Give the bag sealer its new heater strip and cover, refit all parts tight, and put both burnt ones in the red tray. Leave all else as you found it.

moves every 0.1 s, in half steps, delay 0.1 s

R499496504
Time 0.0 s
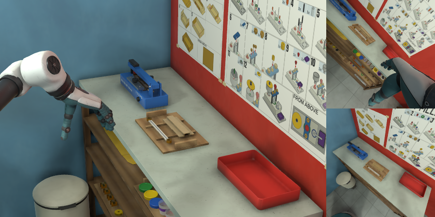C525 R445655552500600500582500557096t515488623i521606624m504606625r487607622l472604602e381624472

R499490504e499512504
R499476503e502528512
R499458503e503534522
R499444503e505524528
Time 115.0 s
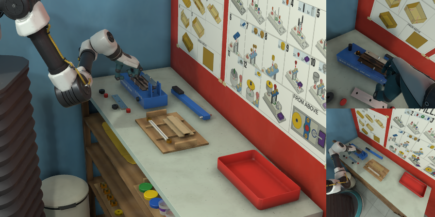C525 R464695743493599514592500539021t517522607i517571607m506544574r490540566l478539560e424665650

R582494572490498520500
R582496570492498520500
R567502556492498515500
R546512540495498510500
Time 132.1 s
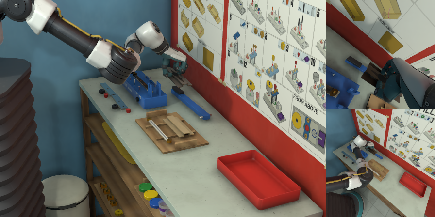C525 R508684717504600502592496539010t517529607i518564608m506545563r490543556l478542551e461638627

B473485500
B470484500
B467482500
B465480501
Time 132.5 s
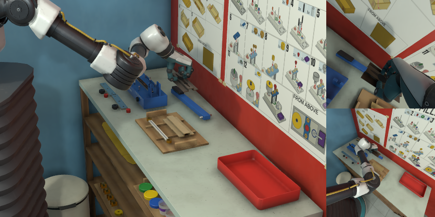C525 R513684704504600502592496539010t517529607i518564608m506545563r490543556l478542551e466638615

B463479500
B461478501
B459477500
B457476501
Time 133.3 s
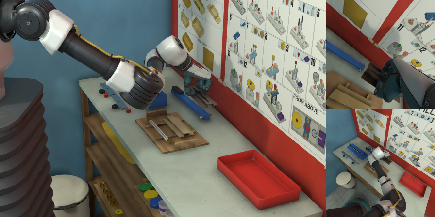C525 R529684669504600502592496540010t517529607i518564608m506545563r490543556l478542551e481638579

B453474501
Rt500503497i501495499l500500501 B453474501
B452474500
B453474500
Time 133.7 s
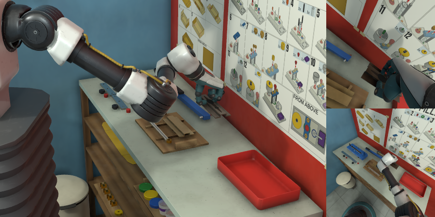C525 R537684649504600502592496540010t518529606i518564609m506545563r490543556l478542552e490638559

B455475501
B456475501
B457476501
B457476500
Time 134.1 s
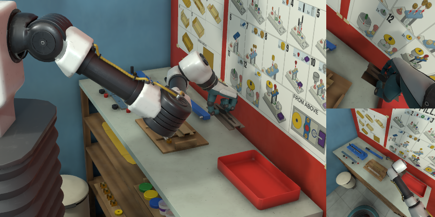C525 R545684630504600502592496540010t518529606i518564609m506545563r490543556l478542552e498638540

B459477500
B461478500
B463480501
B466481501
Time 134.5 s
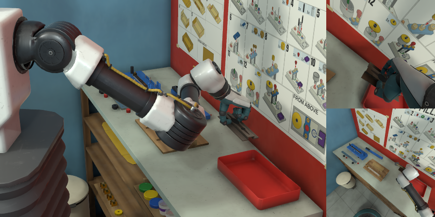C525 R553684612504600502592496540010t518529606i518564609m506545563r490543556l478542552e506638523

B468482500
B471484500
B473485500
B476486501
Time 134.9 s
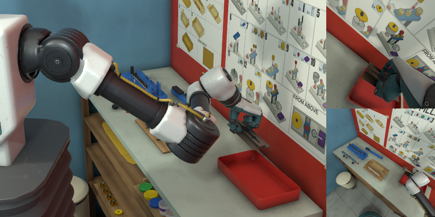C525 R558684600504600502591496540010t518529606i518564609m506545563r490543556l478542552e511638510

B479488500
B483491500
B486492500
B489494501
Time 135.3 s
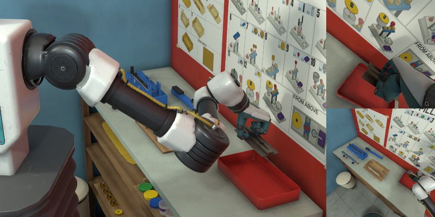C525 R562684592504600502591496540010t518529606i518564609m506545563r490543556l478542552e515638502

B492496500
B496498500
hold
hold
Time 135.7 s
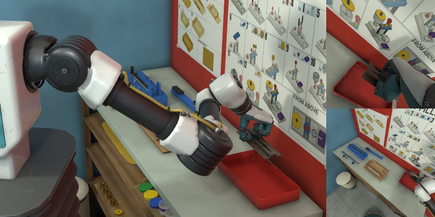C525 R562684590504600502591496540010t518529606i518564609m506545563r490543556l478542552e516638500

hold
hold
hold
hold
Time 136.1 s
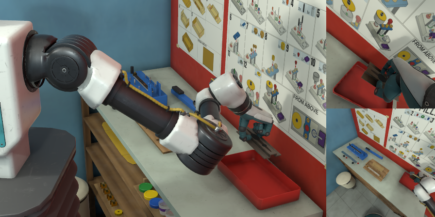C525 R562684590504600502591496540010t518529606i518564609m506545563r490543556l478542552e516638500

R499514498
R501534497497500499500
R504560499496500499500
R506572498494502500500
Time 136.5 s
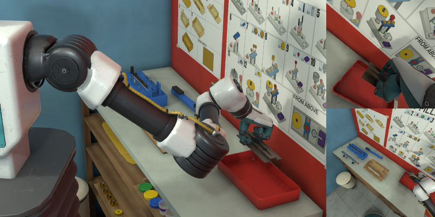C525 R563689590504600501591496540010t518529606i518564609m506545563r490543556l478542552e512643502

R506580498496502499500
R505578496495502497500t500502499
R503572497i501494497l501500500
R499564498t500504498i501493497
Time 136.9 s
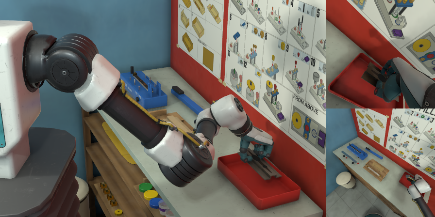C525 R564705589504600497592497540010t518529606i518564609m506545563r490543556l478542552e504651507

R497552499t500503498i501494497l501500499
R498540501i501495498
R500530500
R497524499
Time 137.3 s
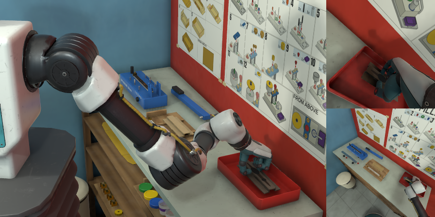C525 R564714589505600497592497540010t518529606i518564608m506545563r490543556l478542551e500655510

R497514499l500500501
hold
hold
hold
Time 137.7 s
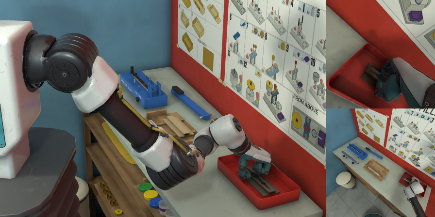C525 R564716589505600497592497540010t518529606i518564608m506545563r490543556l478542552e499656511

Rt500502499i500496499
Rt500501500i500499500
Rt500499500i500501500
Rt500496500i500503499
Rt500495500i500505499
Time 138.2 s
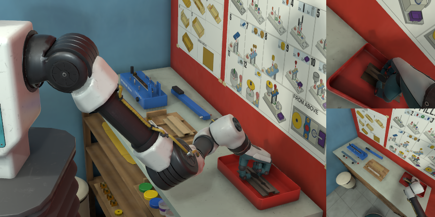C525 R564716589505600497592497540012t518528607i518566609m506545563r490543556l478542552e499656511

Rt499491500i499509499m500499505r500499502l501498503
Rt499494500i499507500m500500506r500498506l500499503
Rt499497500i499503500m500500506r500499505l501497504
Rm500500506r500500502l501498503
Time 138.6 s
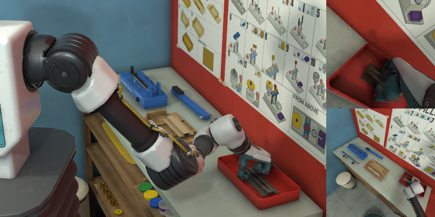C525 R564716589505600497592497540024t517520607i517574608m506544569r490541561l478540555e499656511

Rr500500502l501499503
Rm500500503r500500502
Rl500500502
Rm500500501r500500502
Rl500500501
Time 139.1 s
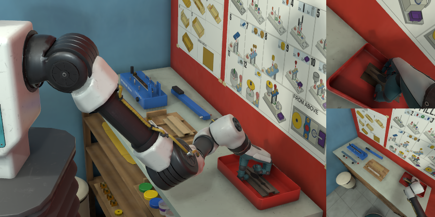C525 R564716589505600497592497539024t517520607i517573608m506544574r490541564l479539559e499656511

R498484501r500500502
R498464501r500499501
R495446504r500499501l500500501
R487440513
R473446532
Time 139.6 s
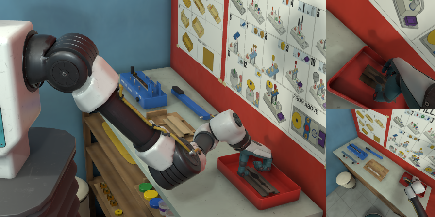C525 R564710590505600497592497539024t517520607i517573608m506544574r490540566l478539560e502654509

R453458555
R437468577
R426472589
R423470594
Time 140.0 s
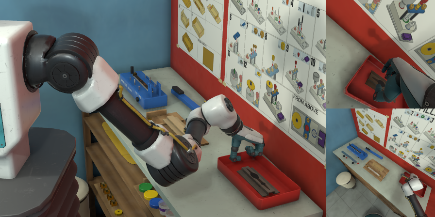C525 R556703600505600497592497539024t517520607i517573608m506544574r490540566l478539560e495657520

R421470595
R421470595
R423470592
R423470592
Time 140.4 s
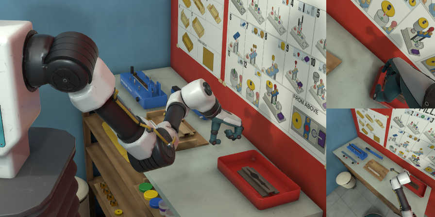C525 R541698618505600497592497539024t517520607i517573608m506544574r490540566l478539560e482658538

R423470592
R424470590
R427472587
R437474573
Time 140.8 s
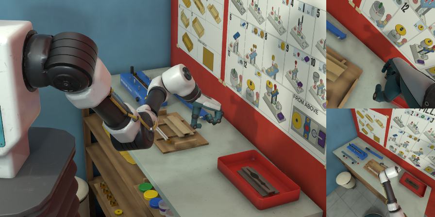C525 R528693636505600497592497540024t517520607i517573608m506544574r490540566l478539560e471652554

R451478558
R467484536
R484492516
hold
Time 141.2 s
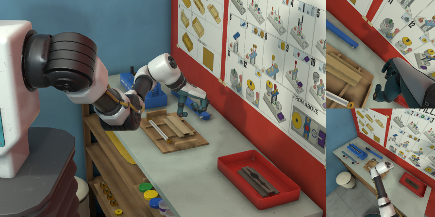C525 R519690646505600497592497540024t517520607i517573608m506544574r490540566l478539560e466646562

R497496499
hold
hold
B502501500
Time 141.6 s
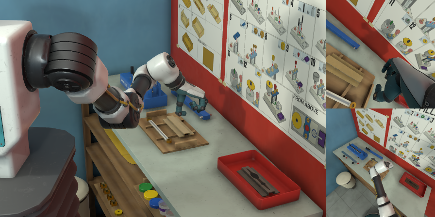C525 R519690647505600497592497540024t517520607i517573608m506544574r490540566l478539560e466646562

B507504500
B512507500
B517509500
B522512500
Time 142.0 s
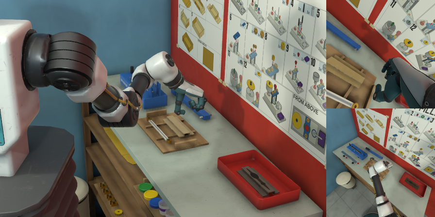C525 R517690650505600497592497540024t517520607i517573608m506544574r490540566l478539560e464646567

R498498501 B527514500
B531517500
B535519500
B538521500
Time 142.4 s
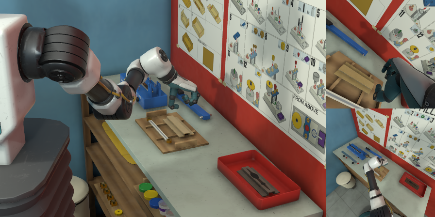C525 R512690663505600497592497540024t517520607i517573608m506544574r490540566l478539560e458646579

B542523501
B544524501
B546525500
B548526500
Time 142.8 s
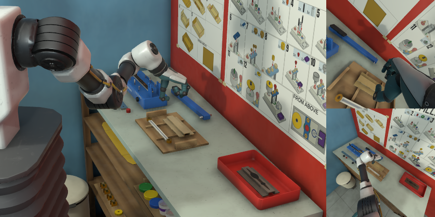C525 R504690682505600497592497540024t517520607i517573608m506544574r490540566l478539560e450646598

B550527500
B551528501
B552528500
B552528500
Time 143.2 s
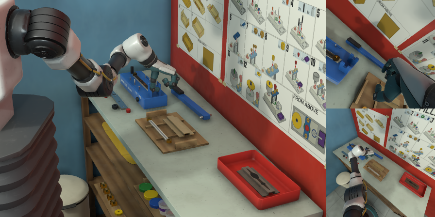C525 R494690704505600497592497540024t517520607i517573608m506544574r490540566l478539560e441646620

B550527500
B549527501
B547526501
B545525500
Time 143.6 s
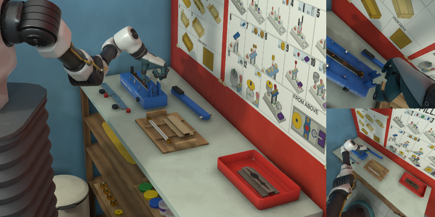C525 R485690725505600497592497540024t517520607i517573608m506544574r490540566l478539560e432646641

B542523500
B540522500
B537520500
B533517500
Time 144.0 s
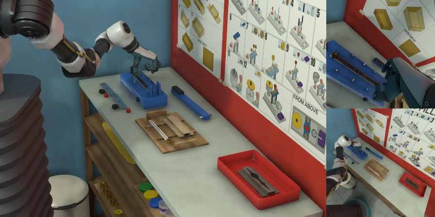C525 R478690743505600497592497540024t517520607i517573608m506544574r490540566l478539560e425646658

B528515500
B523513500
B518510500
B513507500
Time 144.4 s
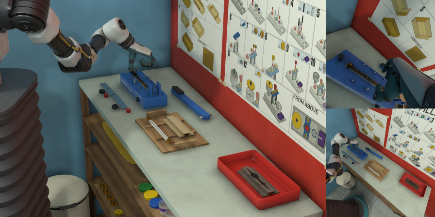C525 R473690753505600497592497540024t517520607i517573608m506544574r490540566l478539560e420646668

B508505500
hold
hold
hold
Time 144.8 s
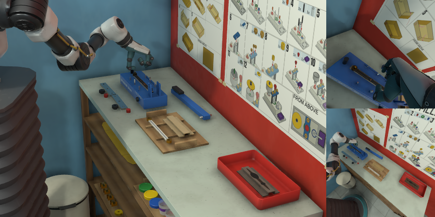C525 R472690755505600497592497540024t517520607i517573608m506544574r490540566l478539560e419646670

hold
hold
hold
R501512510501502496500t500506500i500495500
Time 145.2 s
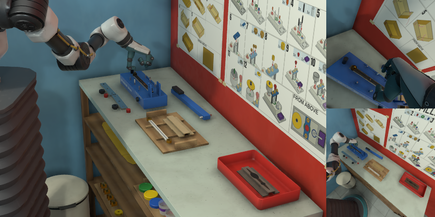C525 R472690755505600497592497540024t517520607i517573608m506544574r490540566l478539560e419646671

R504528518502502493500
R502542518502502493500i501495500
R500540513503500495500i501495500
R499526504i501495500
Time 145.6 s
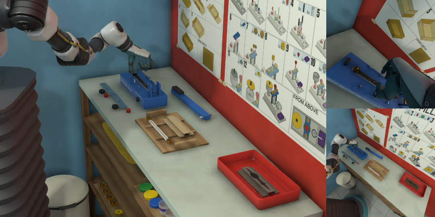C525 R473697759508600498592493539014t517526607i517567608m506544574r490540566l478539560e418642674

Rt501502500
Rt501503500
Rt501504500
Rt500501499i500497499l501500499
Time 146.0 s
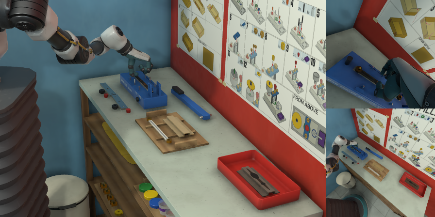C525 R473698759509600498592493539010t518529607i518564608m506544574r490540566l478539560e418642675

Rt500502500i499500500l501500500
Rt500501500i500501500
R499496496i500501500
hold
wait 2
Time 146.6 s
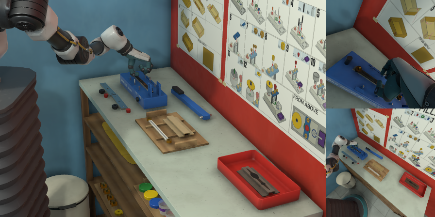C525 R473699759509600498592493539008t518531607i518564608m506544574r490540566l479539560e418642674

R496508495
R496520493501502497500
R496530493
R496526495
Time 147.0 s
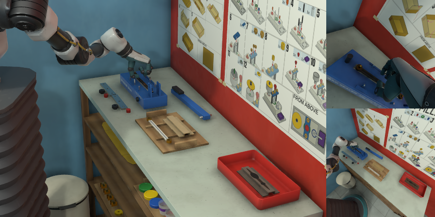C525 R473702758510600498592492538008t518531607i518564608m506544574r490540566l479539560e418642674

R497516497
hold
hold
hold
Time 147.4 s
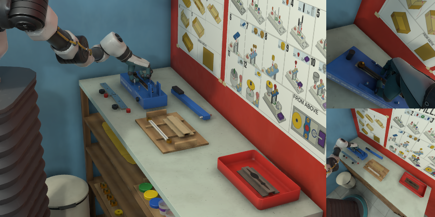C525 R473705758510600499592491538008t518531607i518564608m506544574r490540566l479539560e418641675

Rt500505500i500495500
hold
Rt500503500i501495500
Rt500498499i500495500
Rt500498499i500495500
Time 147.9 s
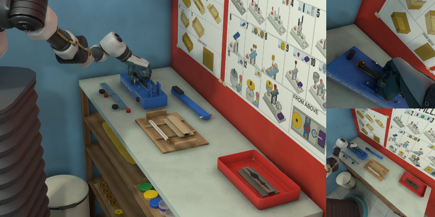C525 R473705758510600499592491538003t517533607i518558608m506544574r490540566l479539560e418641675

Rt500499499i500499500
Rt500503499i500499499l500501499
Rt501504499i501498498m500500498r500500498l500501498
Rt501505499i501497498m500500497r500500497l500500498
Ri501495498m500500497r500500497l500500497
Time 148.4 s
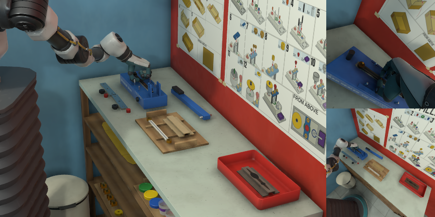C525 R473705758510600499592491538002t518533606i519556608m506544573r490540565l479539558e418641675

Rt500505498m500500497r500500497
Ri501494497m500500497l500501498
Rt500506497i501493496m500500497r500501498l500501498
Rt500507497i501492496m500500497r500501498
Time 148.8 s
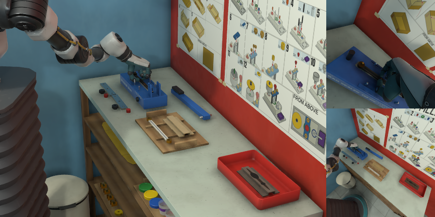C525 R473705758510600499592492538001t518534607i519556608m506544569r490540561l479540555e418641675

R499496498
Rt501508496i502491495m500501498r500501498l500501498
R501494496t501509495m500501498r500501498
R499492496t501510495i502490494m500501498r500501498l500501498
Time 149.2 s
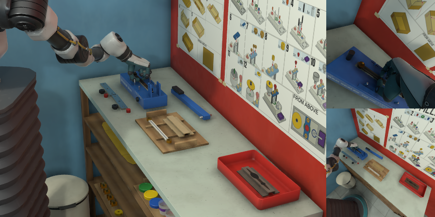C525 R473705758510600499592492538002t518534607i520556608m506545566r490542559l478541553e418641675

R499490496500500500500
R497486499m500500498r499501498l500500499
R497486499
hold
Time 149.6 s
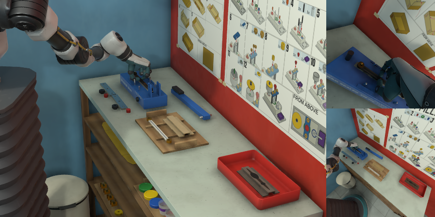C525 R473703758510600499592492538002t518534607i520556608m506545563r490543557l478542552e418642674

hold
hold
R499494496
R499492496
R499488496
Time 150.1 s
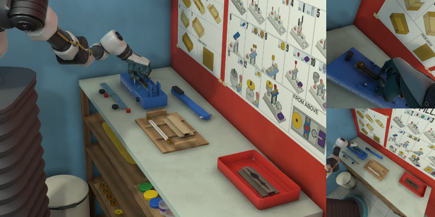C525 R473703758509600499592492538002t518534607i520556608m506545563r490543556l478541551e418642674

R499486496
R497484497
R497482499
R497480499
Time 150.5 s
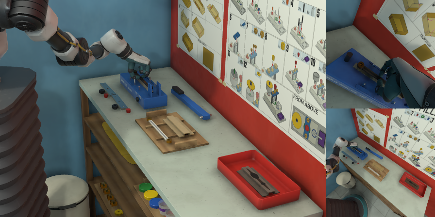C525 R473701758509600499592492538002t518534607i520556608m506545563r490543556l478541551e418643674

R497478499
R499478496
R499478498
R499478498
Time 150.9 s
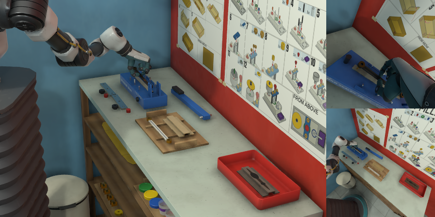C525 R473698758510600499592492538002t518534607i521556608m506545563r490543556l478541551e418644673

R497480499
R497484499
Rt502511494l500500499
hold
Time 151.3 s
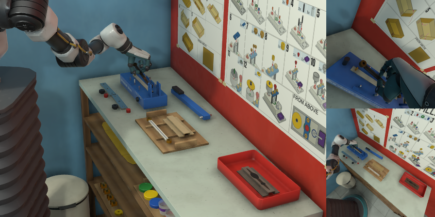C525 R473696757509600499592492538002t517534607i521556608m506545563r490543556l478541551e418644673

hold
R497478499
R497458499
R497444499
